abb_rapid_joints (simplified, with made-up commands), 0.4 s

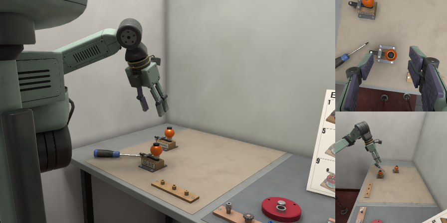R joints -68 98 58 124 84 98 -55, 660 25 213, 40 -3 -91, -7 -100 0, 60. Torso joints 587. Camera -93 -492 409, 83 51 -22, 52 -85 0
MoveAbsJ [-67.7,98.3,57.5,124.2,84.0,97.8,-54.5], v10, fine, tool0;
g_MoveTo 60.4;
Set_torso [586.9];

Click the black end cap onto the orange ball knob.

MoveAbsJ [-67.6,98.9,56.7,123.6,83.2,98.2,-54.3], v20, fine, tool0;
